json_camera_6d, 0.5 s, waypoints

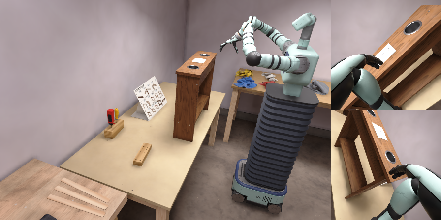R 615 -567 1969, -4 86 50, -98 6 -19, 81, tips 13 -21 98, 18 99 98, 3 100 99. L 466 -428 1699, -1 85 52, 94 20 -30, 81, tips 13 20 98, 18 -99 98, 3 -100 100. Base. Camera 1787, 4 -88 -47
{"right": {"position": [0.615, -0.567, 1.969], "rotation": [0.197, 0.498, -0.845, -0.980, 0.064, -0.190], "gripper": 0.081, "thumb": [0.013, -0.021, 0.098], "index": [0.018, 0.099, 0.098], "middle": [0.003, 0.100, 0.099]}, "left": {"position": [0.466, -0.428, 1.699], "rotation": [0.354, -0.486, 0.799, 0.935, 0.196, -0.295], "gripper": 0.081, "thumb": [0.013, 0.020, 0.098], "index": [0.018, -0.099, 0.098], "middle": [0.003, -0.100, 0.100]}, "base": [0.000, 0.000, 0.000]}

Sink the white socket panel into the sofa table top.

{"right": {"position": [0.610, -0.567, 1.971], "rotation": [0.197, 0.496, -0.845, -0.980, 0.067, -0.189], "gripper": 0.081, "thumb": [0.012, -0.022, 0.097], "index": [0.018, 0.099, 0.098], "middle": [0.003, 0.100, 0.099]}, "left": {"position": [0.462, -0.428, 1.701], "rotation": [0.354, -0.486, 0.799, 0.935, 0.193, -0.296], "gripper": 0.081, "thumb": [0.013, 0.020, 0.098], "index": [0.018, -0.100, 0.097], "middle": [0.003, -0.100, 0.100]}, "base": [0.000, 0.000, 0.000]}
